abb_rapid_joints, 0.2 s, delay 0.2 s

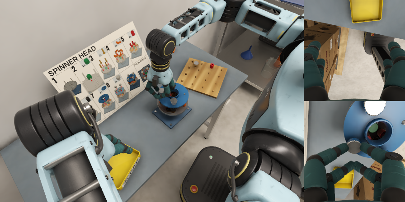R joints 97 11 -92 89 99 -84 -114, 427 54 162, -2 8 -100, -98 -22 0, 16, tips 18 -16 129, 19 16 130, -19 3 125, -19 -5 126. L joints 15 112 8 113 -61 102 -65, 351 390 316, 0 0 -100, 0 -100 0, 112, tips 19 66 131, 19 -66 131, -19 -66 131, -19 66 131. Torso joints 664. Base. Camera 184 406 739, 36 -44 -82, -82 -57 -5
T_ROB_R: MoveAbsJ [97.2,10.7,-92.5,89.5,99.2,-84.4,-114.1], vmax, fine, tool0;
T_ROB_R: g_MoveTo 16.4;
T_ROB_R: Set_thumb [18.1,-16.5,128.9];
T_ROB_R: Set_index [18.6,16.1,129.8];
T_ROB_R: Set_middle [-18.6,3.1,125.3];
T_ROB_R: Set_ring [-18.6,-5.5,125.8];
T_ROB_L: MoveAbsJ [14.6,112.1,8.0,113.0,-60.6,101.7,-65.2], vmax, fine, tool0;
T_ROB_L: g_MoveTo 111.7;
T_ROB_L: Set_thumb [18.6,66.1,131.1];
T_ROB_L: Set_index [18.6,-66.1,131.0];
T_ROB_L: Set_middle [-18.6,-66.1,131.0];
T_ROB_L: Set_ring [-18.6,66.1,131.0];
Set_torso [663.9];
Set_base [0.0,0.0,0.0];

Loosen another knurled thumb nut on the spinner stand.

T_ROB_R: MoveAbsJ [95.8,10.5,-90.7,89.1,100.0,-88.0,-150.3], vmax, fine, tool0;
T_ROB_R: g_MoveTo 1.7;
T_ROB_R: Set_thumb [18.3,23.3,100.1];
T_ROB_R: Set_index [18.6,-34.8,75.9];
T_ROB_R: Set_middle [-18.6,-36.0,80.9];
T_ROB_R: Set_ring [-18.6,34.5,81.5];
T_ROB_L: MoveAbsJ [14.5,112.2,8.2,112.9,-60.5,101.7,-65.3], vmax, fine, tool0;
